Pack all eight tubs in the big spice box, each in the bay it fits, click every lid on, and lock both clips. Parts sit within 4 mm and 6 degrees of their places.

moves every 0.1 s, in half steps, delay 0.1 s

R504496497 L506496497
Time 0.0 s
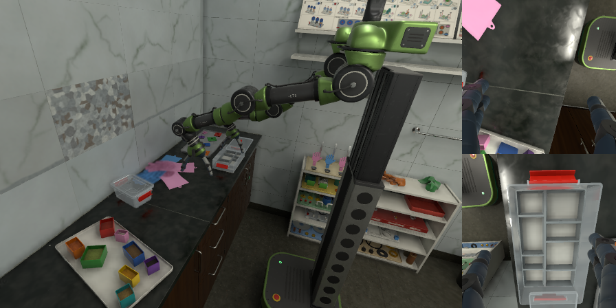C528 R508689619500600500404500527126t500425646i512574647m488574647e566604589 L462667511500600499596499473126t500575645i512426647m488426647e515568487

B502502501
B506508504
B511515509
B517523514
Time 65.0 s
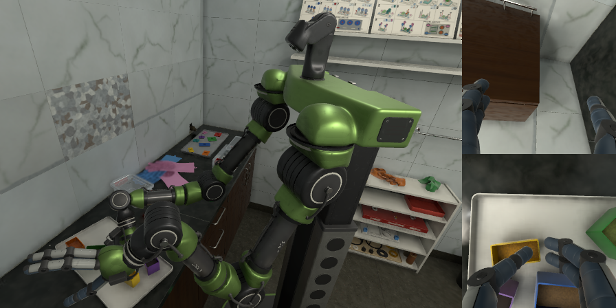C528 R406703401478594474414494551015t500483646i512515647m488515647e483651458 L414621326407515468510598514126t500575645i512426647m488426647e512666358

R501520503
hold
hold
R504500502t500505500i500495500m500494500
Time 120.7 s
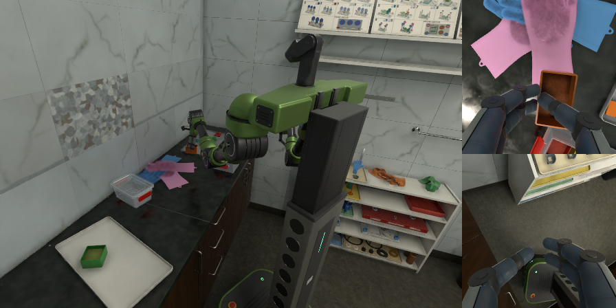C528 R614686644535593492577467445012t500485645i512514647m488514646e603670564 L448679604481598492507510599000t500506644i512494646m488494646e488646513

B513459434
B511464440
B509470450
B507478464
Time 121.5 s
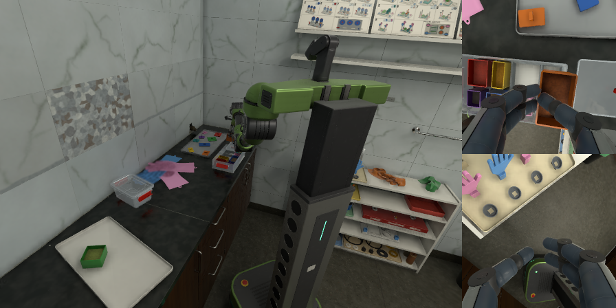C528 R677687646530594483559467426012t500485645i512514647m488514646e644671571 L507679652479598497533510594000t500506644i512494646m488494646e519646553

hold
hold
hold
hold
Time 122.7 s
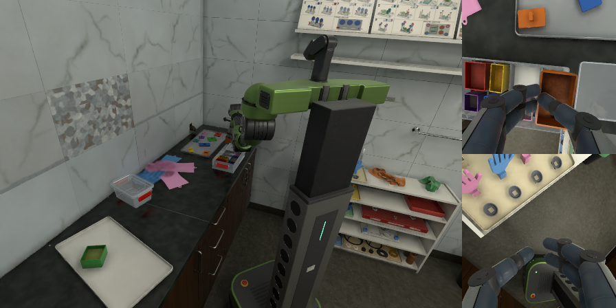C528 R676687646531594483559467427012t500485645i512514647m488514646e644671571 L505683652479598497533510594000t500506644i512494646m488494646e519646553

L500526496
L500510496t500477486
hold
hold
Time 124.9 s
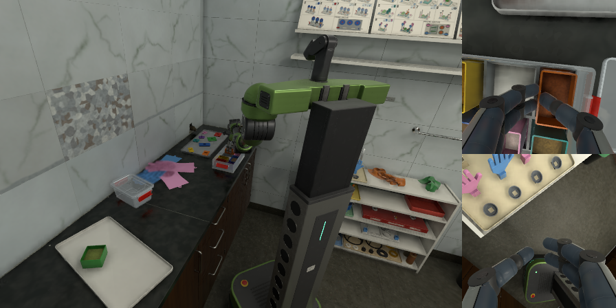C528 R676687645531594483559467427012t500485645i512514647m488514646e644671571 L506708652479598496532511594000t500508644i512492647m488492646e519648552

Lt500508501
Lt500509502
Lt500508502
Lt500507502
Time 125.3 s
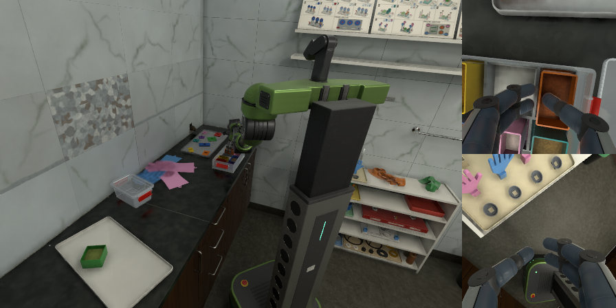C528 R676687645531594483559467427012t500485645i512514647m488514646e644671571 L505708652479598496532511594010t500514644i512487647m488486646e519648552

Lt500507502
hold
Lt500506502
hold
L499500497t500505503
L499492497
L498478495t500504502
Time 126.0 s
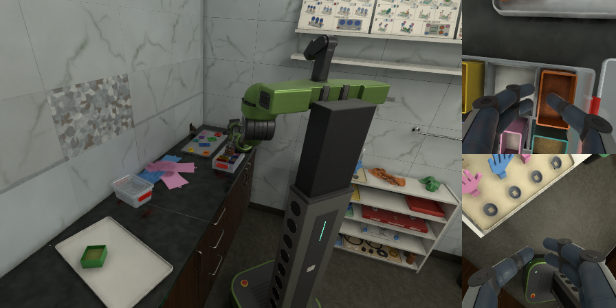C528 R676687645531594483559467427012t500485645i512514647m488514646e644671571 L505708652479598496532511594015t500518645i512486647m488486647e519648552

L492458485
L481442467500498500500t500497499
L461442433498496499500t500495499
L443450400496494498500t500495499
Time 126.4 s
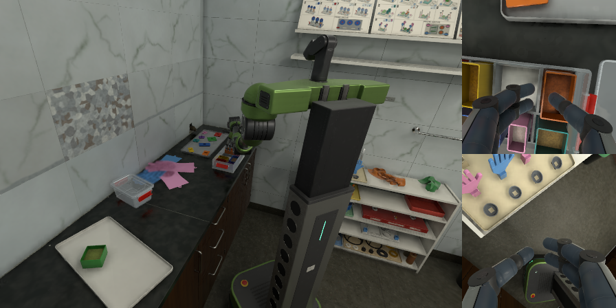C528 R676687646531594483559467427012t500485645i512514647m488514646e644671571 L504702651479598496532511594018t500521647i512486647m488486647e519650550

L426468376494492499500
L419480365494492499500t500498499
L414490360494490499500
L415496358492490498500
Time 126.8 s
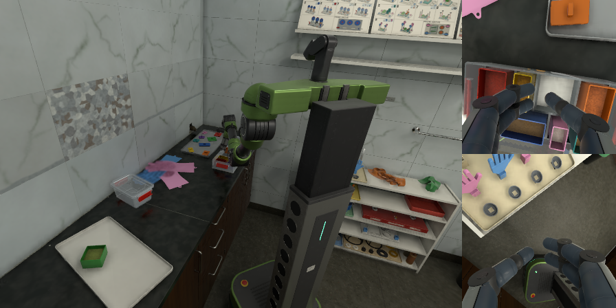C528 R676687645531594483559467427012t500485645i512514647m488514646e644671571 L493696632480598493529512595014t500516646i512486647m488486647e515663537

L415498358492490498500
L415500358492490498500
L414500357494490499500
L414500357494492499500
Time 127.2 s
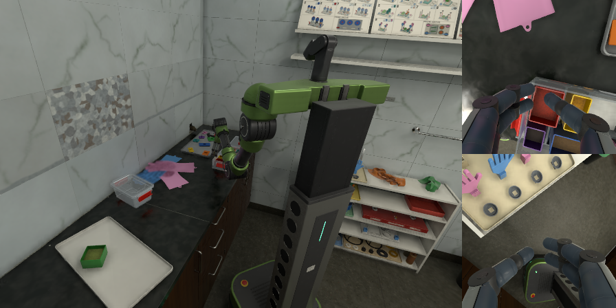C528 R676687646531594483559467427012t500485645i512514647m488514646e644670571 L479695608482598489523515596013t500516645i512486647m488486647e511672522

L414500357493492496500
L415500358493490496500i500499500m500499500
L415500358492490498500
L415500358494490499500
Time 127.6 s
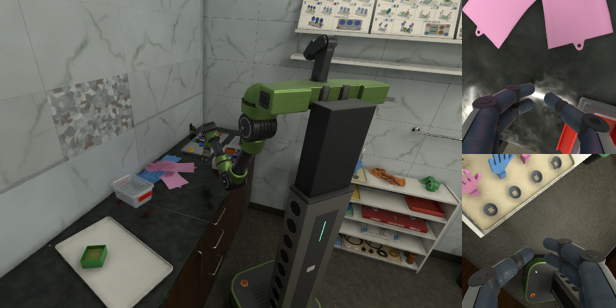C528 R676687645531594483559467427012t500485645i512514647m488514646e644670571 L465695584484598486519517597013t500516645i512486647m488486647e508678508

L415500358494492499500
L415500358495492497500
L415500358493490496500
L415500358493490496500
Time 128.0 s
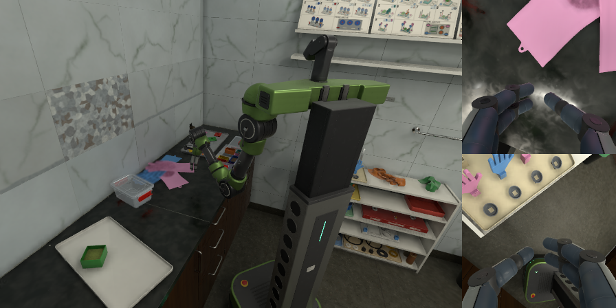C528 R676687645531594483559467427012t500485645i512514647m488514646e644670571 L451695560486597482514520597014t500516645i512485647m488485647e507681498

L415500358494490499500
L415500358494492499500
L414500360497490501500
L414500360498488504500
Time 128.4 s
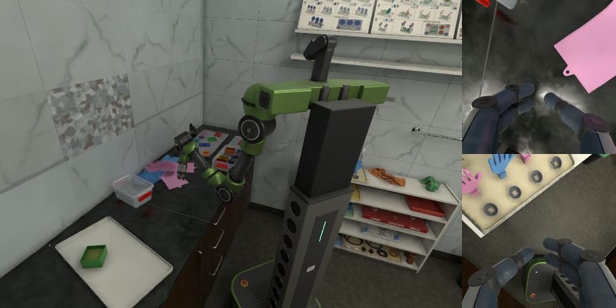C528 R676687645531594483559467427012t500485645i512514647m488514646e644670571 L436695535489597478509522597014t500516645i512485647m488485647e504681491

L414500360499486506500
L414500360500486509500t500501500
L413498362500488509500
L413498362498488508500
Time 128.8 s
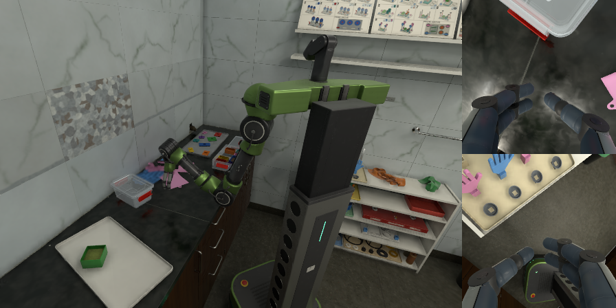C528 R676687645531594483559467427012t500485645i512514647m488514646e644670571 L422695511489597478501523597014t500516645i512485647m488485647e499681485

L413498362496488507500
L413498362494488506500
L415498363494488503500
L416498361491490500500
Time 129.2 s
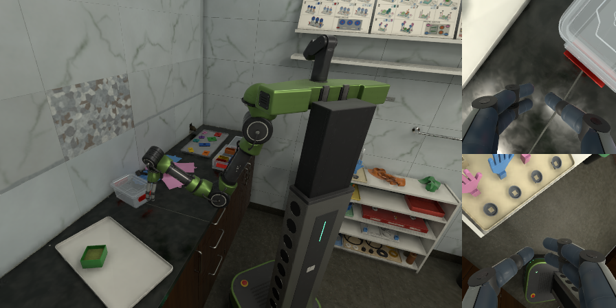C528 R676687645531594483559467427012t500485645i512514647m488514646e644670571 L407695487487596476493523597014t500516645i512485647m488485647e491678479

L416498361491492495500
L417498359492494493500
L417500359492494489500
L420502359492496486500
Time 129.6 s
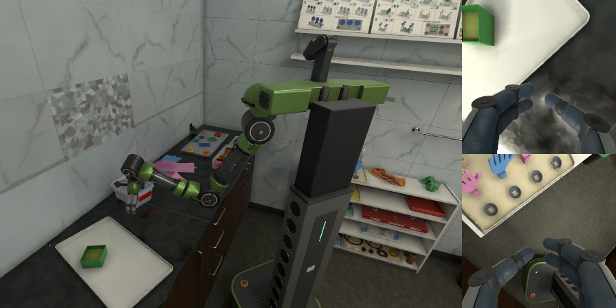C528 R676687645531594483559467427012t500485645i512514647m488514646e644670571 L392695463490595471489528595014t500516645i512485647m488485647e478672471

L423506360493498483500
L428510365493498483500
L436520383496498486500
L449526406497496494500
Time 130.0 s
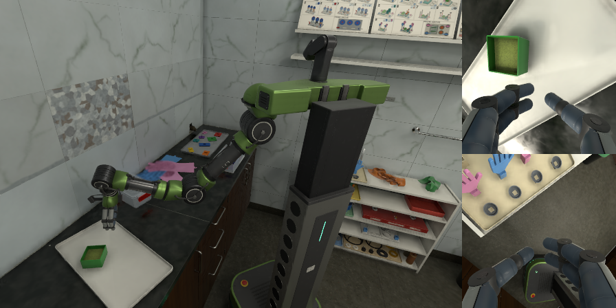C528 R676686645531594483559467427012t500485645i512514647m488514646e644670571 L379697439501595467490532594014t500516645i512485647m488485647e462658461

L467530439
L481528467
L493518487
hold
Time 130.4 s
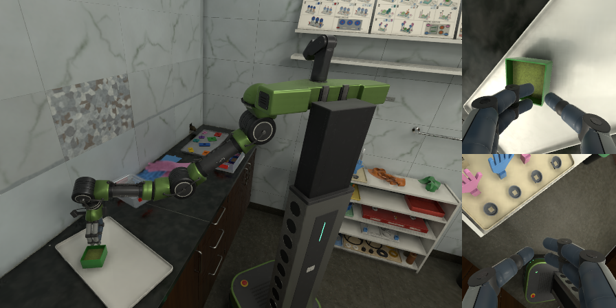C528 R676686645531594483559467427012t500485645i512514647m488514646e644670571 L372702426505594466489534593014t500516645i512485647m488485647e454647454

hold
hold
hold
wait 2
L504498502
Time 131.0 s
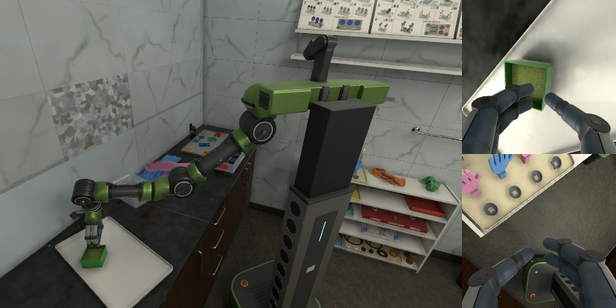C528 R676686645531594483559467427012t500485645i512514647m488514646e644670571 L372703426504594466489534593014t500516645i512485647m488485647e454647454

hold
L504498502
hold
hold
L504510500500498500500
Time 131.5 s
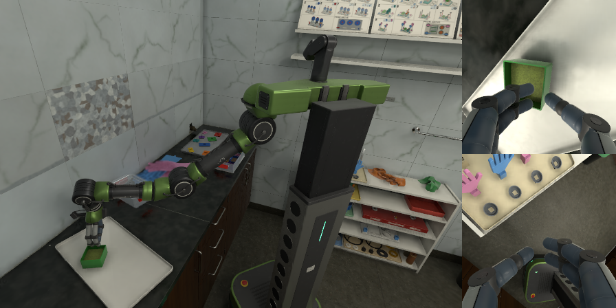C528 R676686645531594483559467427012t500485645i512514647m488514646e644670571 L372703426504594466489534593014t500516645i512485647m488485647e454647454

L504522500
L504530500500498500500
L503530499
L503520499
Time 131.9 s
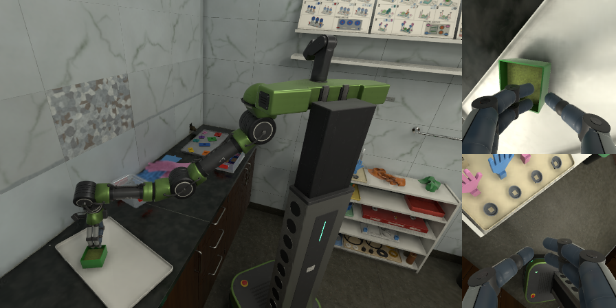C528 R676686645531594483559467427012t500485645i512514647m488514646e644670571 L372706426505594466488534593014t500516645i512485647m488485647e454647454

hold
hold
Lt500496500i500504500m500504500
Lt500495500i500505500m500505500
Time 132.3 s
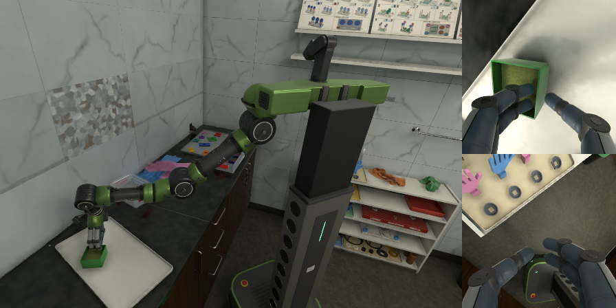C528 R676686645531594483559467427012t500485645i512514647m488514646e644670571 L372709426505594466488534593014t500516645i512485647m488485647e454647454

Li500505500m500505500
Lt500495500i500505500m500505500
Lt500495500i500505500m500505500
Lt500495500i500505500m500505500
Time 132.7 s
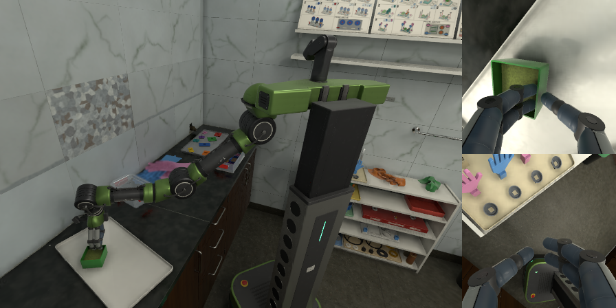C528 R676686645531594483559467427012t500485645i512514647m488514646e644670571 L372709426505594466488534593003t500511645i512491647m488490647e454647454

Lt500497500i500503500m500503500
Lt500490495i500509496m500508496
Lt500480488i500517491m500516491
Lt500473481i500523486m500523486
Lt500474483i500522487m500522488
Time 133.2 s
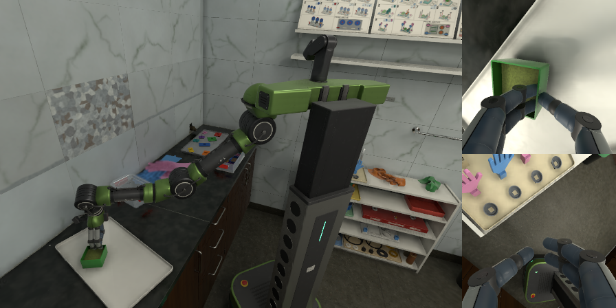C528 R676686645531594483559467427012t500485645i512514647m488514646e644670571 L372709426505594466488534593000t500507644i512493647m488493646e454647454

Li500523487m500522488
hold
hold
hold
L501496498
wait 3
R503496499 L503492499
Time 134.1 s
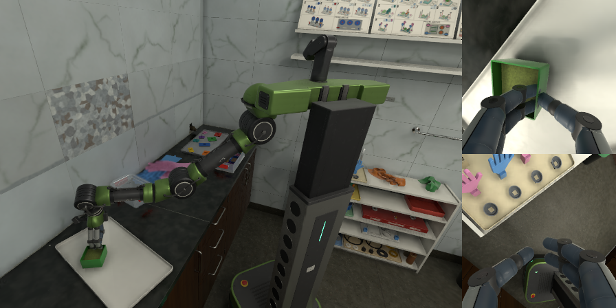C528 R676686645531594483559467427012t500485645i512514647m488514646e644670571 L372709426505594466488534593000t500506644i512494646m488493646e454647454

R503482499e500482500 L503478499e500482500
R503464499e500464500 L503462499e500464500
R503448499e499448502 L503446499e500450500
R504444497e501446503 L504440497e500446500
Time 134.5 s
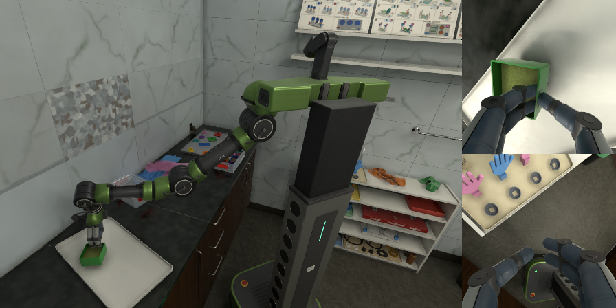C528 R676682645531594483559467427012t500485645i512514647m488514646e644668571 L372705426505594466488534593000t500506644i512494646m488493646e454645454

R504448497e500446500 L504444497e500448500
R503460499e498456499 L503456499e499454502
hold
hold
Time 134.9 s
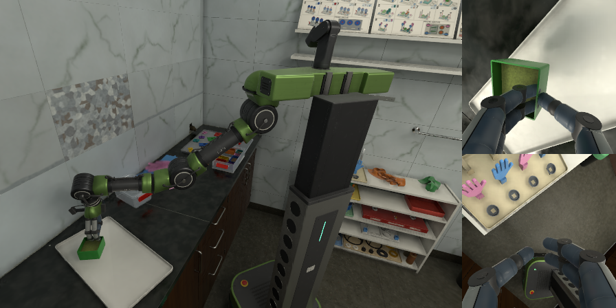C528 R676674645531594483559467426012t500485645i512514647m488514646e644659571 L372696426505594466488534593000t500506644i512494646m488493646e454636454

hold
hold
Lt500476486m500523488
hold
hold
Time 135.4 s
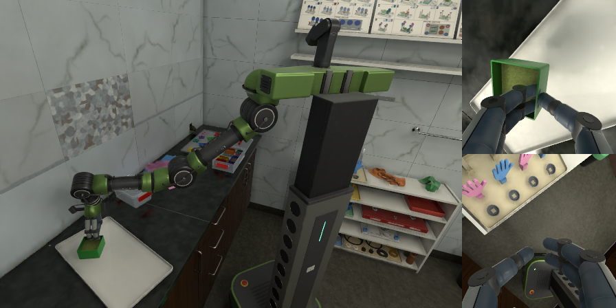C528 R676674645531594483559467427012t500485645i512514647m488514646e644658571 L372696426505594466488534593000t500506644i512494646m488493646e454635454

L503488499
L503476499
L505452507
L507430520500504500500
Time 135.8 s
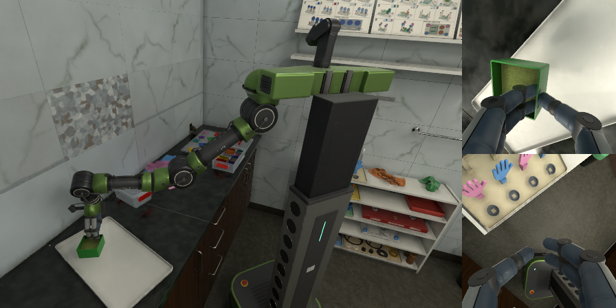C528 R676674645531594483559467427012t500485645i512514647m488514646e644658571 L372694426505594466488534593000t500506644i512494646m488494646e454635454

L509422555500512500500
L510428594500520500500
L504446632498524504500
L497462653498526508500
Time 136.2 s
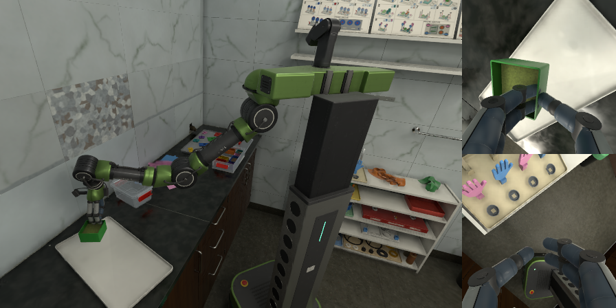C528 R676674645531594483559467426012t500485645i512514647m488514646e644658571 L373682437501594466495534594000t500506644i512494646m488494646e455638458

L493478663500528509500
L494488665501530507500
L495492664501530503500
L499496666500532500500
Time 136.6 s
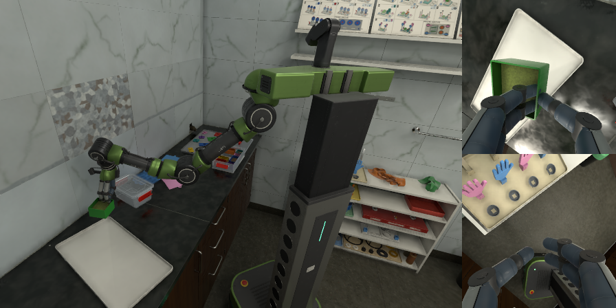C528 R676674646531593483559467427012t500485645i512514647m488514646e644658571 L371678465491594466509535593000t500506644i512494646m488494646e457642471

L501496665500532500500
L507498668501534498500
L512498666501536498500
L518498664499536497500
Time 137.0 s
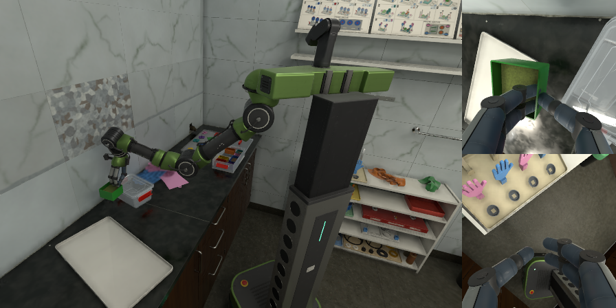C528 R676674645531594483559467427012t500485645i512514647m488514646e644658571 L370678491486594468525535590000t500506644i512494646m488494646e457642484

L525496664499536497500
L530496662499538497500
L540498661499538497500
L546496659499538497500
